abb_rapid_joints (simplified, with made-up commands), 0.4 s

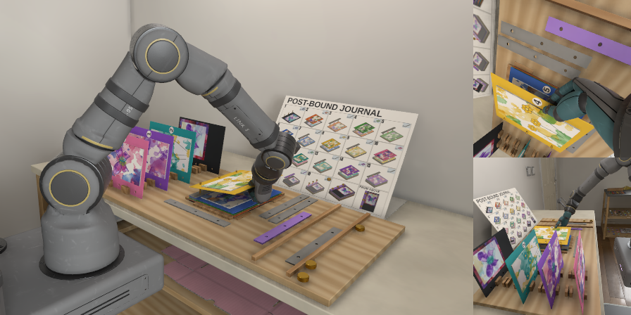R joints 43 25 14 109 46 56 54, 487 -66 906, 45 87 -19, -1 -21 -98, 0, tips 14 36 103, 18 44 105, 7 44 104. Torso joints 489. Base. Camera -280 -631 1254, 75 60 -28, 64 -77 5
MoveAbsJ [43.3,25.3,13.9,108.8,45.8,55.6,53.7], v10, fine, tool0;
g_MoveTo 0.0;
Set_thumb [13.9,36.0,103.4];
Set_index [18.0,43.7,104.6];
Set_middle [7.2,43.9,104.2];
Set_torso [489.2];
Set_base [0.0,0.0,0.0];

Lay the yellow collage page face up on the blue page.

MoveAbsJ [42.2,25.1,13.6,109.6,44.7,53.0,53.9], v20, fine, tool0;
Set_thumb [16.5,66.0,85.4];
Set_index [15.6,23.2,92.7];
Set_middle [4.2,34.0,98.3];
